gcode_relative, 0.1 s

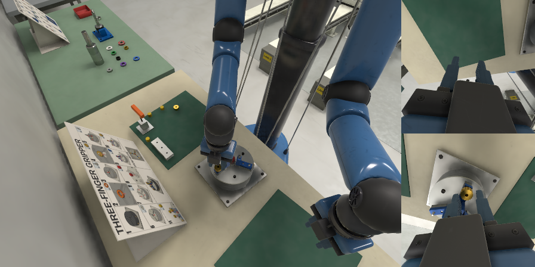R 493 112 144, 0 0 -100, 45 -89 0, 31. L 490 426 223, 0 0 -100, -48 -88 0, 35. Base. Camera 730 320 763, -37 -44 -82, -72 69 -5

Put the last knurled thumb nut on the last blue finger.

T1 G91 G1 X-4.0 Y-12.8 Z9.2 A0.1 B-0.1 C3.3 S30.9
